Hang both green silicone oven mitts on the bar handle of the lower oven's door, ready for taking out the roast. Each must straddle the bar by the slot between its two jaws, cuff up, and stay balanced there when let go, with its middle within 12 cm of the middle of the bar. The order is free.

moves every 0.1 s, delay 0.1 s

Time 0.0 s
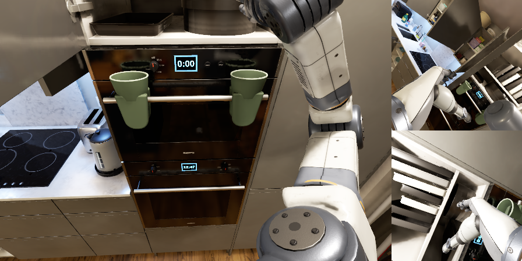C537 R515494363435482574572515567096t515488623i521606624m504606625r487607622l472604602e567552323 L443506242551511586586498449096t515512623i521394624m504394625r487393622l472396602e407556166

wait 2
Ri501500500r500489501l500498501
Ri502500500m501500500r500458494l502476507
Ri502500500m502500500r502437467l506446496
Rm502500500r503449447l507439468
Rr502476456l505461455
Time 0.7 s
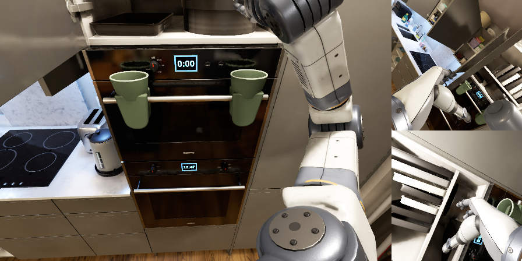C537 R515494363435482574572515567096t515488623i523605624m505606625r488550603l476563606e567552323 L443506242551511586586499449096t515512623i521394624m504394625r487393622l472396602e406556166

Rl501489465
Rr500500496l500501484
Rr500500498l500501494
Rr500501496l501500497e495504504
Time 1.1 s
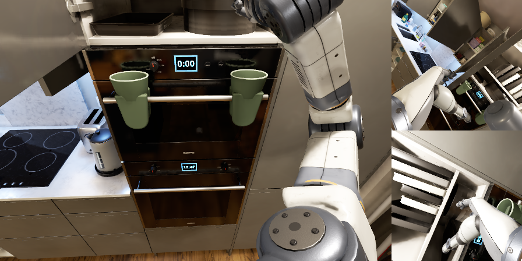C537 R515494363435482574572515567096t515488623i523606624m506606625r490539570l478539562e567552323 L443506242551511586586499449096t515512623i521394624m504394625r487393622l472396602e406556166

Re482509511
Rr500500498e473513515
R499499500r500500499e468514516
Re467512514
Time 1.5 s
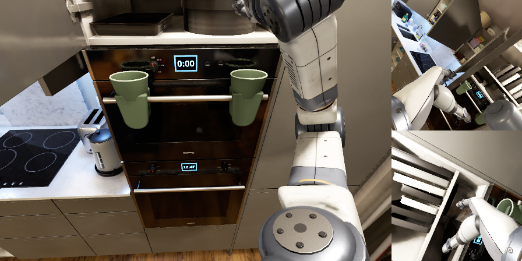C537 R515494363435482574572515568096t515488623i523606624m506606625r490540567l479539560e557557328 L443506242550511586586498449096t515512623i521394624m504394625r487393622l472396602e406556165

Re463512513
Re462511511
Re462508508
Re462506506
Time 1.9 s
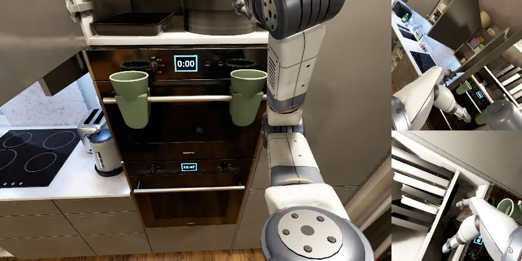C537 R515494363435483574572515568096t515488623i523606624m506606625r490540566l479539560e540561333 L443506242550511586586499449096t515512623i521394624m504394625r487393622l472396602e406556166

R500499499e462503504
Re462501502
Re462501500
Re463500498
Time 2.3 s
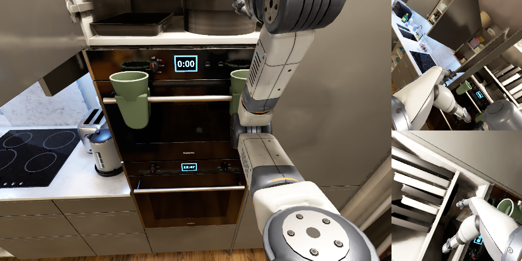C537 R515494363435483574572515568096t515488623i523606624m506606625r490540566l479539560e524562334 L443506242550511586586499449096t515512623i521394624m504394625r487393622l472396602e406556166

Re464498496
Re461495493
Re462493491
R500499499501501500500e464492489
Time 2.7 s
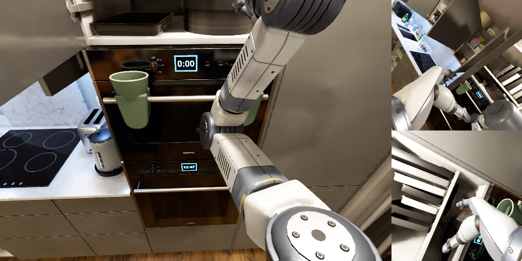C537 R515494363434483574572516568096t515488623i523606624m506606625r490540566l479539560e512561332 L443506242550511586586499449096t515512623i521394624m504394625r487393622l472396602e406556166

Re464491487
Re466488485
Re469487484
R501501501499500500500t500505501i500493501m500494500e472486484
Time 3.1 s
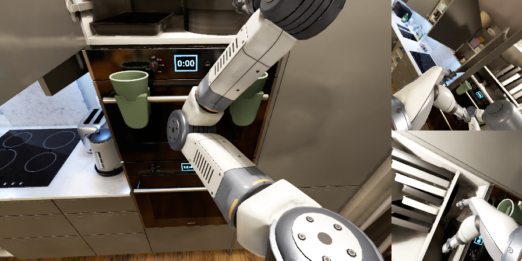C537 R515493363435482574572515568096t515488623i523606624m506606625r490540566l479539560e493555325 L443506242550511586586499449096t515512623i521394624m504394625r487393622l472396602e407556165

R505506502496501498500t500512501i500485501m500488500e486490492
R510513504492503496500t500512501i501486501m500488500
R517520507488504494500t500513500i501489500m500488500e509497507
R520524509486505492500t500512500i500489500m500488500e507493505
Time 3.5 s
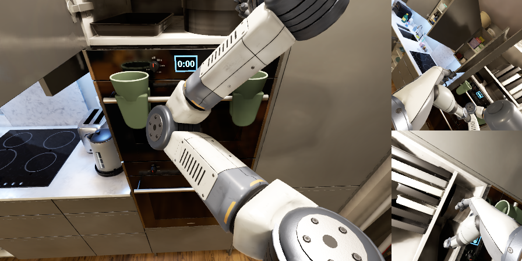C537 R518498364436491576575517564078t515500624i524591626m506594625r490540566l479539560e491552324 L443507242550511586586499449096t515512623i521394624m504394625r487393622l472396602e407556166

R521526510484505491500t500513500i500489500m500488500e503492502
R521527510483505491500t500513500i500489500m500488500e501489500
R521527509484506492500t500511500i500489500m500488500e500491499
R521526509484506492500t500509500i500495500m500493500e499493499
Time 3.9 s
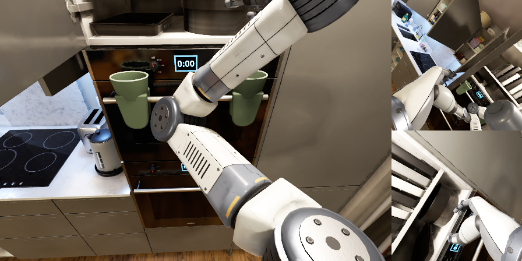C537 R528511368442518580581522554048t515515624i524577626m506579625r490540566l479539560e492548325 L443506242551511586586498449096t515512623i521394624m504394625r487393622l472396602e407556166

R521526510484505491500t500502500i500496500m500495500e499493499
R521527511484505491500t500502500m500497500e499495499
R521527511484506491500i500497500l500500499e500495499
R520526511484506491500t500509499i499494499m500495499r500501498l500500498e502499501
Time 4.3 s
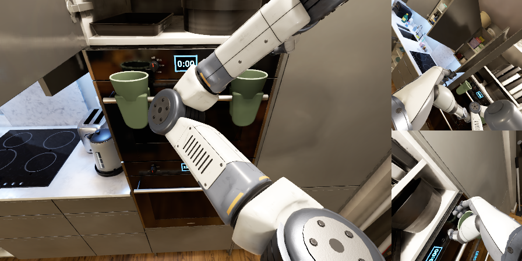C537 R538523373452544576588523542037t515520624i524572626m506572625r490540566l479539560e492545324 L443506242551511586586499449096t515512623i521394624m504394625r487393622l472396602e406556165

R520526510484505492500t500503500i500498500m500498500r500501500l500500499e503500502
R519525510485505492500t499500500i500502500m500501500l500500501e503501502
R515519508489504494500t500497500r500500501l500500501e502499501
R510513505493503496500t500498500i500502500e499498499
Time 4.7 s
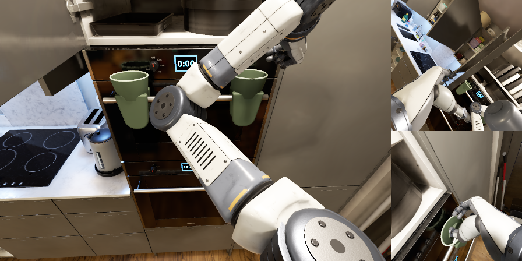C537 R546534376462563568592521532030t515524624i524569625m506570625r490541566l479539559e493545325 L443506242551511586586499449096t515512623i521394624m504394625r487393622l472396602e406556165

R505507502496502498500e499498499
Re498500499
hold
hold
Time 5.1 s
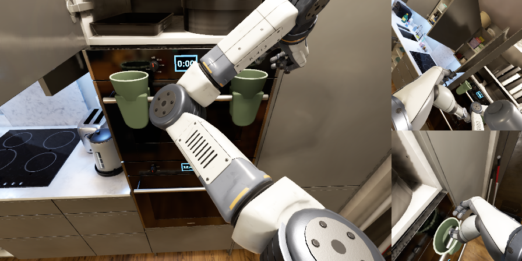C537 R549538377467569564594519528034t515523624i524571625m506572625r490540566l478539560e492545325 L443506242551511586586499449096t515512623i521394624m504394625r487393622l472396602e406556166

R501506505
R503512510
R504517512500500499500
R504521513t500505500i500495500m500495500
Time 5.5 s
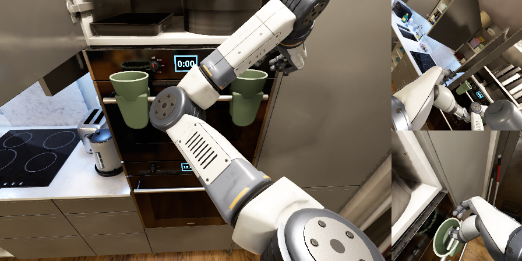C537 R549541379467569564594519528034t515523624i524571625m506572625r490540566l478539560e493546325 L443506242550511586586499449096t515512623i521394624m504394625r487393622l472396602e407556166

R503522509
R501521505t500501500i500498500m500498500
R500518503t500505499i500497499m500498499r500500499
R500514502t500499500i500499500m501500500r500499500
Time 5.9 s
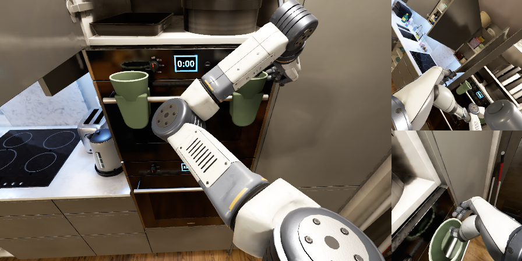C537 R550551384467570564594519528027t515526624i524567625m506568625r490540566l478539560e492554325 L443506242551511586586498449096t515512623i521394624m504394625r487393622l472396602e406556166

R500507501t500505499i500496499m500497499r500500499l501500499
R500502500t501510498i499495499m500494499r500500497l501500497
Rt501514496i499493498m499493497
Rt500500501i500498501m500498501r500500501l500500501
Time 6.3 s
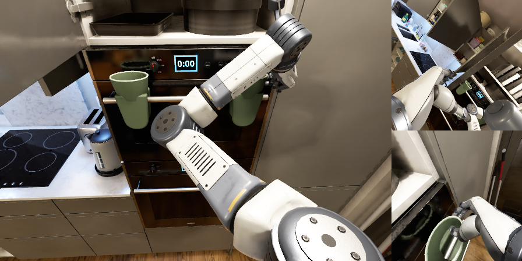C537 R550554384467569564594519528014t516534623i523562624m506563624r490540564l479539558e492555324 L443506242550511586586499449096t515512623i521394624m504394625r487393622l472396602e406556166

Rt499494503m500498502
Rt499490503i501499501
Ri500496500m500496500
Ri500495500m500495500
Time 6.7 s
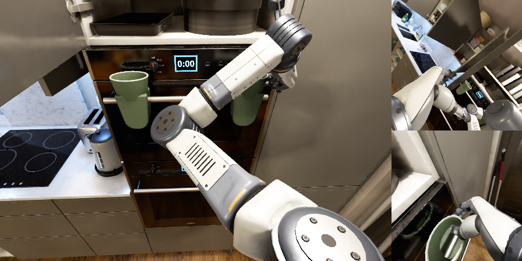C537 R550554384467570564594519528015t515531625i523561625m506561625r490540566l479539559e492555324 L443506242550511586586499449096t515512623i521394624m504394625r487393622l472396602e406556166

Ri500496500m500495500
Ri500495500m500495500
Ri500495500m500494500
Ri500495500m500495500
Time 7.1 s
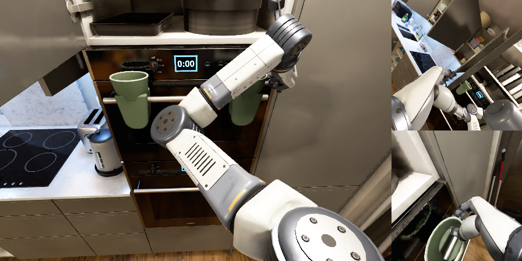C537 R550554384467570564594519528013t515528625i524555625m506556626r490540566l479539559e492555324 L443506242550511586586499449096t515512623i521394624m504394625r487393622l472396602e406556166

Rt501509498i499498499m500497498
Rt502518495i499495497m500494496r500500497l500501498
Rt502524493i498492496m499491495l501500497
R500498500m499489494r500500497l501501497
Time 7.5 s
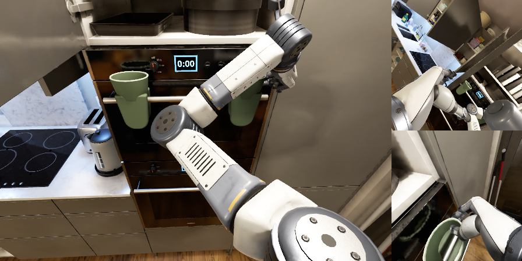C537 R550554384467570564594519528004t515533624i523551624m506552625r490540565l479539559e492555324 L443506242550511586586499449096t515512623i521394624m504394625r487393622l472396602e406556166

R500491500t502518494i498492497r500500497l501501498
R500482500r500500497l501500498
R500471500m498488494l500500498
R500462500r500500497l500500498
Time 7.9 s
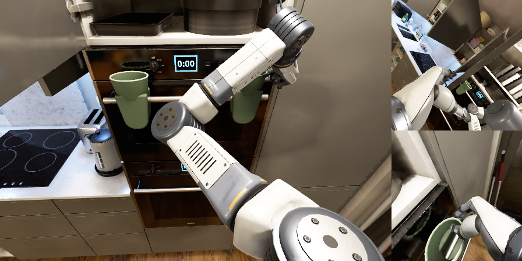C537 R550550384467570564594518528001t515535624i523550624m507552625r490540561l479540555e492553325 L443506242550511586586499449096t515512623i521394624m504394625r487393622l472396602e406556166

R500460499
R501463499r500501497l500501498
R500469500
R500476499
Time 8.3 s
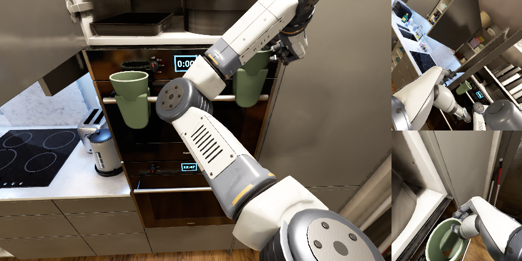C537 R550534384467570564594518528001t514534624i523549624m503551625r490540558l479540553e496541326 L443506242550511586586499449096t515512623i521394624m504394625r487393622l472396602e406556166

R499481498t503518493r500501499l500501499
R498484495
R493490485
R488495475i498492496r499501499l500500499e485497491
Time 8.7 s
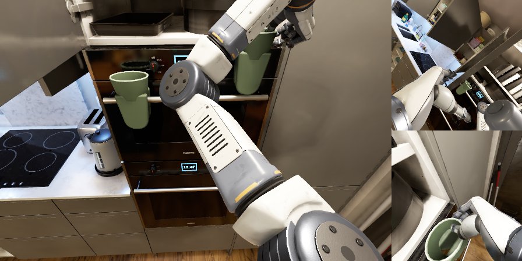C537 R550525383467570564594519528000t514535624i523549624m503551625r490541557l478542552e498535326 L443506242551511586586498449096t515512623i521394624m504394625r487393622l472396602e406556166

R485498468e481498488
R486499467e480497486
R489500475e485498489
R493500484e491498493
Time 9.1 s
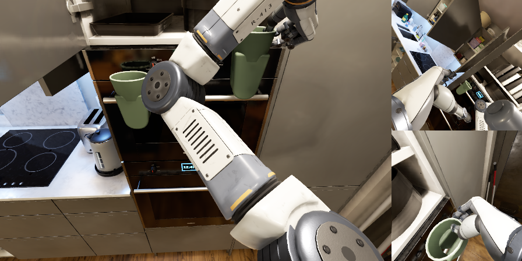C537 R544523370467569564594518528000t514534624i523549624m503550625r490542556l478542551e491534321 L443506242551511586586498449096t515512623i521394624m504394625r487393622l472396602e407556166

R497500492
R499500498
hold
hold
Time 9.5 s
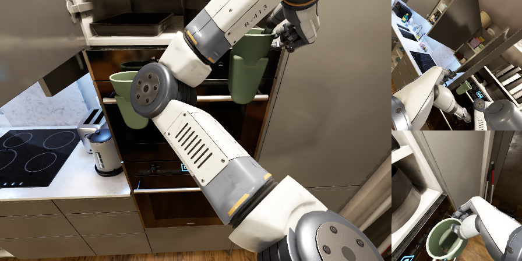C537 R542523366467570564594518528000t514535623i523549624m503550625r490542556l478542551e488533319 L443507242550511586586499449096t515512623i521394624m504394625r487393622l472396602e406556166

R499508500
R498518499
R496529499500499500500t501518494m502490494r500501500
R494537499
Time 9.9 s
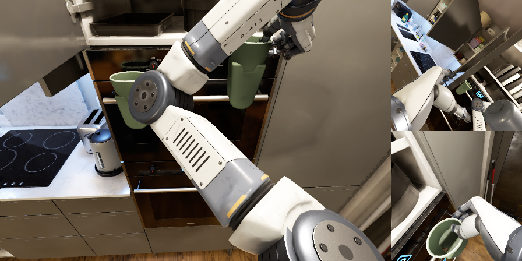C537 R541530366467570564594519529000t514535623i523549624m503550625r490542556l478542551e486539319 L443507242551511586586498449096t515512623i521394624m504394625r487393622l472396602e406556166

R493545499500499500500
R493550499500498500500
R493550499
R492551499500499499500e497554489
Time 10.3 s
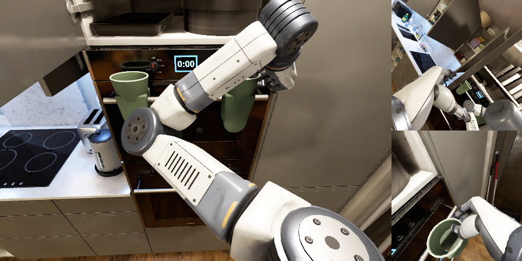C537 R539549365466569563593518531000t514534624i523549624m503550625r490543556l478542551e481551316 L443507242550511586586498449096t515512623i521394624m504394625r487393622l472396602e406556166

R492551500e509567490
R492551502499499500500e515568485
R492552504499498500500e518565477
R492551506500498500500e521561470
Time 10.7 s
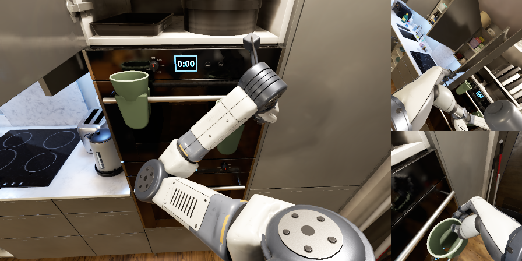C537 R535571366466570563593517532000t514535624i523549624m503550625r490543556l478542551e483578310 L443506242551511586586499449096t515512623i521394624m504394625r487393622l472396602e407556165

R492550508e525555465
R492550509500499500500e528548462
R492550511500498499500e531541462
R492550512e534534465
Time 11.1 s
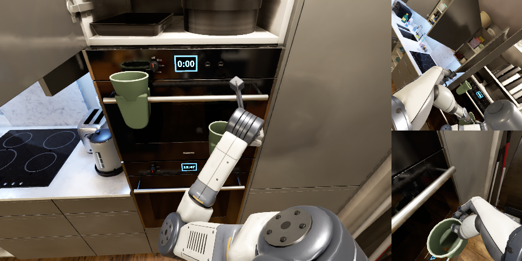C537 R532593370465570563593516534000t514535624i523549624m503550625r490543556l478542551e494602295 L443506242550511586586499449096t515512623i521394624m504394625r487393622l472396602e407556166

R492549514500499500500i497492496e536527470
R492548516500499500500e538521475
R492548517500499500500e539515481
R492547516500498500500e537511487
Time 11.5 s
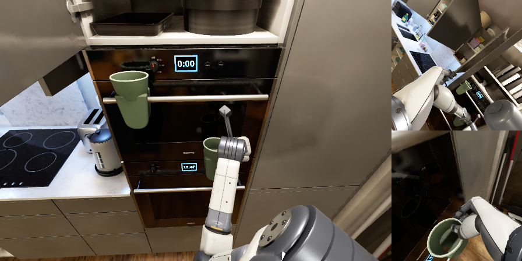C537 R528614376465570562592516535000t514535624i521549624m503550624r490543556l478542551e509614282 L443506242551511586586499449096t515512623i521394624m504394625r487393622l472396602e407556166

R493541514e533507493
R494532512e527504498
R496524509e522502501
R497515505500499499500e517500501
